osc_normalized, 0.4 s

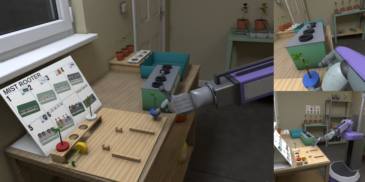R 623 131 76, 73 -16 -66, -21 -98 0, 32, tips 15 13 122, 15 83 123, 6 37 87, -9 31 78, -19 32 71. Camera 338 1007 616, 37 -82 -44, -92 -39 -5

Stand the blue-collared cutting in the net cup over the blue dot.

[0.111, -0.022, -0.122, 0.000, 0.000, 0.000, 0.30, 0.000, 0.000, 0.000, 0.000, 0.000, 0.000, 0.000, 0.000, 0.000, 0.000, 0.000, 0.000, 0.000, 0.000, 0.000]
